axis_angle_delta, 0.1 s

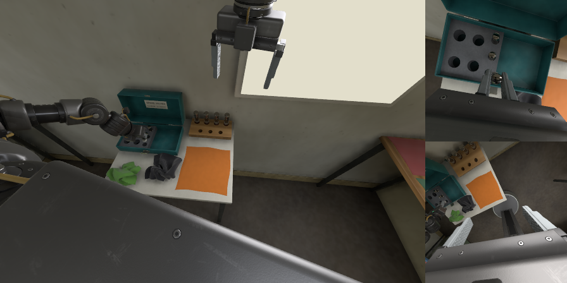R 450 75 534, 0 0 -100, 0 -100 0, 110. L 441 522 117, 41 10 -91, 25 -97 0, 21. Base. Head 20 55. Camera 118 25 742, 54 20 -82, 34 -94 0

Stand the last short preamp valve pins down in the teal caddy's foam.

right position: 0.0 0.0 0.0
left position: -0.2 1.0 -1.1; rotation: 0.40 -0.31 0.86 0.1; gripper: 1.9
base: 0.0 0.0 0.0
head: 0.1 -0.1
